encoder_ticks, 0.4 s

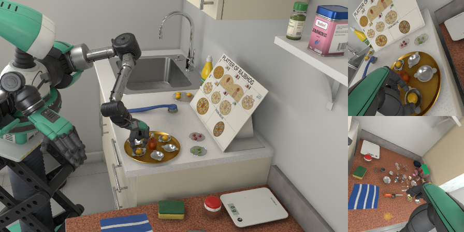R joints 101 91 -56 130 -88 91 -141, 382 -317 249, 0 0 -100, 100 0 0, 96, tips 15 -12 123, 21 106 124, 4 106 125, -13 107 122, -28 104 102. L joints 117 17 -113 105 83 -100 144, 458 62 42, 0 2 -100, -51 -86 -1, 16, tips 15 -23 125, 16 -66 126, 6 -43 73, -10 -41 64, -21 -39 58. Torso joints 247. Base. Camera 847 -973 813, -21 84 -50, 96 28 6
3202,3085,1414,3522,1043,3084,439,96,15,-12,123,21,106,124,4,106,125,-13,107,122,-28,104,102,3384,2237,759,3246,2990,914,3682,16,15,-23,125,16,-66,126,6,-43,73,-10,-41,64,-21,-39,58,247,0,0,2048

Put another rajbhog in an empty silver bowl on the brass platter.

3202,3083,1415,3522,1042,3085,441,96,15,-12,123,21,106,124,4,106,125,-13,107,122,-28,104,102,3430,2346,767,3316,2987,896,3632,25,15,-19,125,15,-74,126,6,-43,74,-10,-41,65,-21,-39,59,247,0,0,2048
